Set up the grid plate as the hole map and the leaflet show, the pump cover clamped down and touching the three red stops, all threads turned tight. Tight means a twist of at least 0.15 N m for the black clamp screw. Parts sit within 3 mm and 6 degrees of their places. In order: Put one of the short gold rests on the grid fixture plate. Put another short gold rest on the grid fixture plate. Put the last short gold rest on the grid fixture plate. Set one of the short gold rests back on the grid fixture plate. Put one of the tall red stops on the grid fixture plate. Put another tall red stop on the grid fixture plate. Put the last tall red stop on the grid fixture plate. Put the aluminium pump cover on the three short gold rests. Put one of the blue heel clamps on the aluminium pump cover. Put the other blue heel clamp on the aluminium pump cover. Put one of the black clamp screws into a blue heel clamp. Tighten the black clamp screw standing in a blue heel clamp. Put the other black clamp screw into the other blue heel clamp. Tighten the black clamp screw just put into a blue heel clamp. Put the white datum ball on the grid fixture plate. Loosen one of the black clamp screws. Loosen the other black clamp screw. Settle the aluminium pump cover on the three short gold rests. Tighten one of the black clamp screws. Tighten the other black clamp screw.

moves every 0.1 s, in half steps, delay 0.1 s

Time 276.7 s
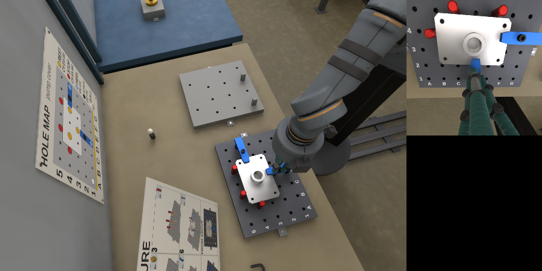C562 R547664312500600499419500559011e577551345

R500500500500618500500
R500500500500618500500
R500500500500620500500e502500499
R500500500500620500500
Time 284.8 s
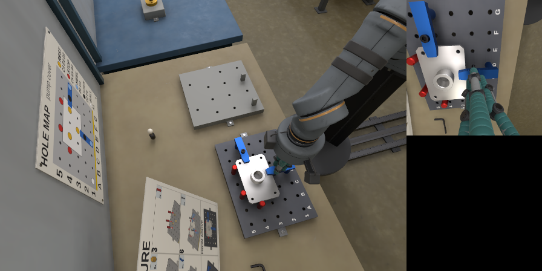C562 R547664312499600500566500575011e580551342

R500500500500618500500
R500500500500618500500
R500500500500618500500
R500500500500618500500e502502499
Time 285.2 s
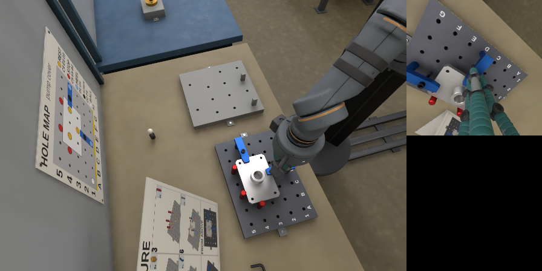C562 R547664312500600501600500497011e581552341

R500500500500618500500
R500500500500592500500
R500500500500546500500
hold
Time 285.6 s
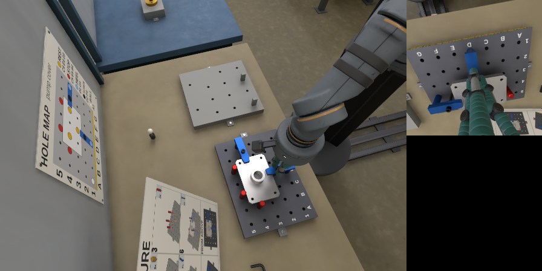C562 R547664312500600501572501430011e582553340

hold
R500500500500500500513
R500498500500492500500
R500496500500454500500
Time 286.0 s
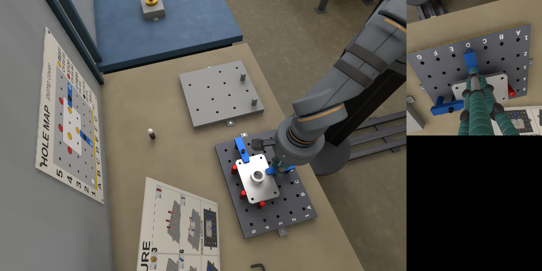C562 R547664312500600501571501429015e582553340

R500498500500412500500
R500498500500392500500
R500500500500388500500
R500500500500388500500
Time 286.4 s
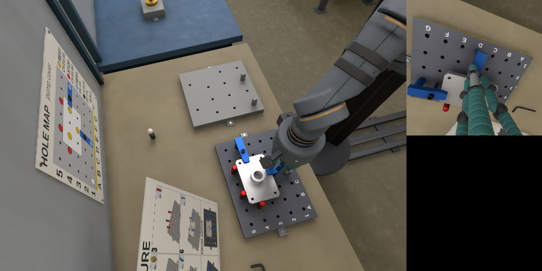C562 R546663312499600501599501486024e582552341

R500500500500390500500
R500500500500390500500
R500500500499390498500
R500500500499390498500
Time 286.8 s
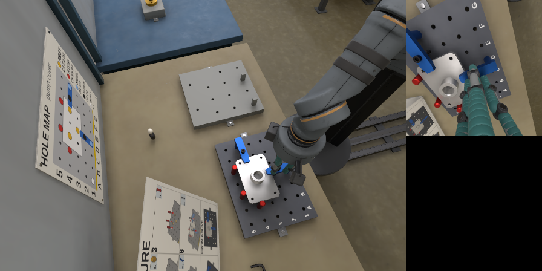C562 R547663312499600500577500564024e580551342

R500500500500390500500
R500500500500388500500
R500500500500388500500
R500500500500390500500
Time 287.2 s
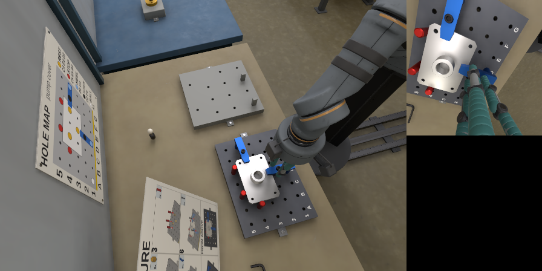C562 R547663312499600500505500600024e579551344

R500500500500390500500
R500500500500390500500
R500500500500390500500
R500500500500388500500
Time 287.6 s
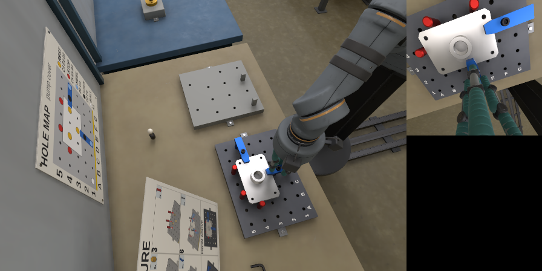C562 R547663312499600500430500572024e578551345

R500500500502388499500
R500500500502390499500
R500500500500390500500
R500500500500388500500
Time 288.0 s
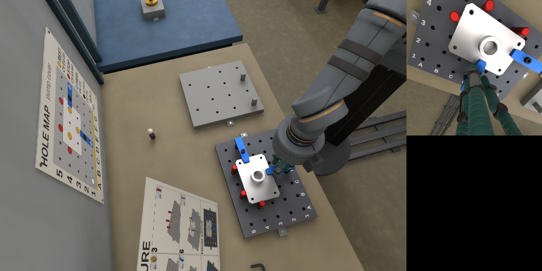C562 R547663312500600500400500497024e576552346

R500500500500388500500
R500500500500390500500
R500500500500390500500
R500502500500390500500
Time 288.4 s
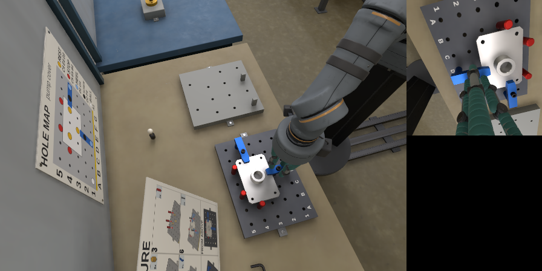C562 R547663312500600500435500424024e576553348

R500502500500388500500
R500502500500388500500
R500502500500396500500
R500502500500436500500
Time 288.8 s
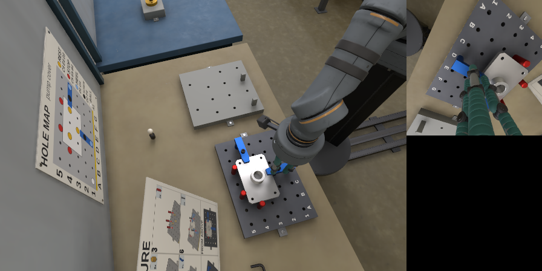C562 R547664312500600500512500401024e575554349

R500500500500476500500
R500500500
hold
R500500500500502500476
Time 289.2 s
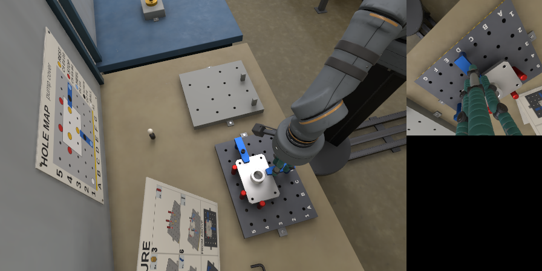C562 R547664312500600501532500405024e575554349

hold
hold
hold
hold
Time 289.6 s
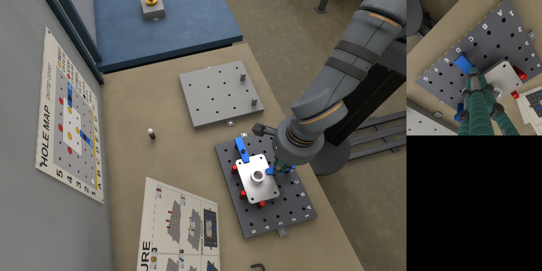C562 R547664312500600501531500405012e575554349

hold
hold
hold
hold
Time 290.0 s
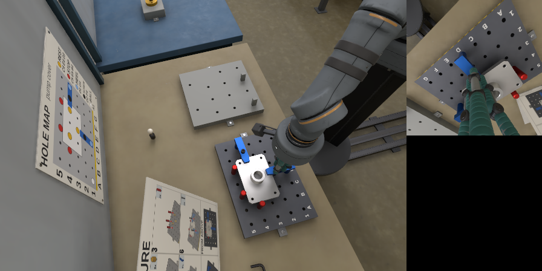C562 R547664312500600501531500405011e575554349

hold
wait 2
R500500500500508500500
R500500500500548500500
R500500500500592500500
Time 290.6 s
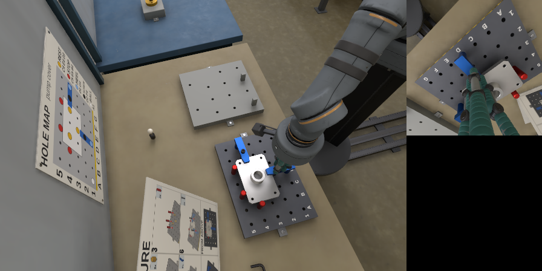C562 R547664312500600501529500404011e575554349

R500500500500612500500
R500500500500616500500
R502500499500618500500
R502500499500618500500
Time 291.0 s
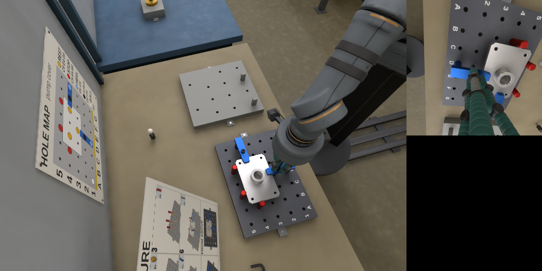C562 R547664312500600500455500411011e575553348

R500500500499616498500
R500500500499616498500
R500500500499618498500
R500500500500618500500
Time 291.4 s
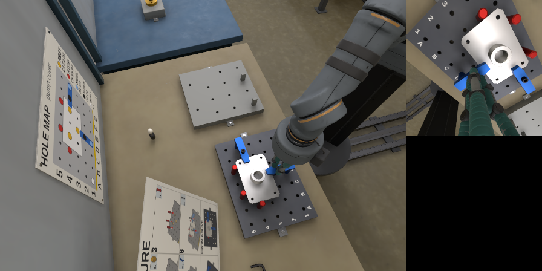C562 R547664312500600500403500477011e576552347

R502500499500616500500
R500500500500616500500
R500500500499618498500
R500500500499620498500
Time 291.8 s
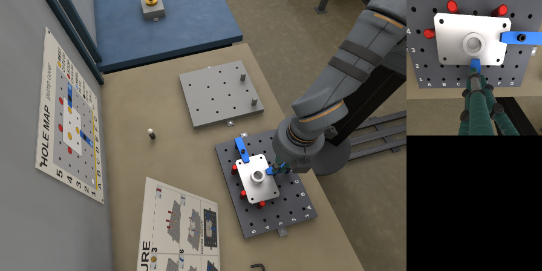C562 R547664312500600500419500559011e577552345

R500500500500620500500
R500500500500620500500
R500500500500620500500
R500500500500618500500
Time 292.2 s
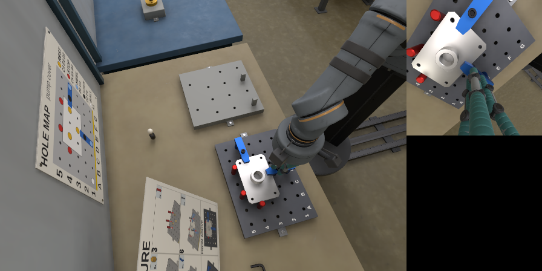C562 R547664312500600500494500600012e578551344

R500500500500618500500
R500500500500618500500
R500502500500620500500
R500502500500620500500
